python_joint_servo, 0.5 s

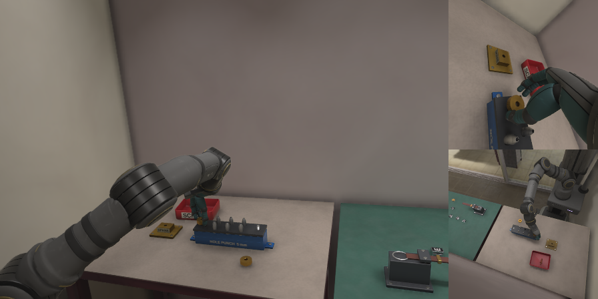R joints 64 54 70 86 -21 51 -55, 547 -64 64, 0 0 -100, 62 78 0, 39, tips 14 12 105, 20 63 106, 6 64 105. Torso joints 458. Camera -260 -556 534, 86 43 -28, 42 -90 -8
arm.servo_j([1.122, 0.944, 1.224, 1.494, -0.370, 0.897, -0.964])
arm.gripper.move(0.039)
arm.move_thumb(0.014, 0.012, 0.105)
arm.move_index(0.020, 0.063, 0.106)
arm.move_middle(0.006, 0.064, 0.105)
torso.move(0.458)

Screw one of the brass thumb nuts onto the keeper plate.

arm.servo_j([1.080, 0.920, 1.216, 1.525, -0.368, 0.852, -0.914])
arm.gripper.move(0.031)
arm.move_thumb(0.014, 0.020, 0.104)
